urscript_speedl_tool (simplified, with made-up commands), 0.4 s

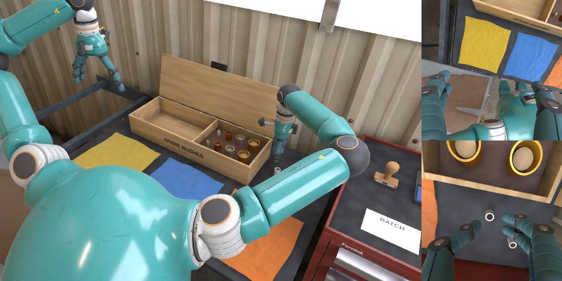R 250 692 809, 0 100 0, 32 0 95, 33, tips 0 -26 146, 12 25 146, -12 24 147. L -318 428 810, 0 100 0, 93 0 -36, 126, tips 0 75 145, 12 -74 147, -12 -74 147. Base. Camera 789, 1 62 78, 100 -2 0

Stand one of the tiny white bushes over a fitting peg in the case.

right: speedl(in_tool([-0.023, -0.014, 0.097, 0.00, 0.00, 0.13]), a=5)
right: rq_move(188)
right: set_thumb([0.000, 0.000, 0.000])
right: set_index([0.000, 0.000, 0.000])
right: set_middle([0.000, 0.000, 0.000])
left: speedl(in_tool([0.000, 0.000, 0.000, 0.00, 0.00, 0.00]), a=5)
left: rq_move(0)
left: set_thumb([0.000, 0.000, 0.000])
left: set_index([0.000, 0.000, 0.000])
left: set_middle([0.000, 0.000, 0.000])
set_base([0.000, 0.000, 0.000])
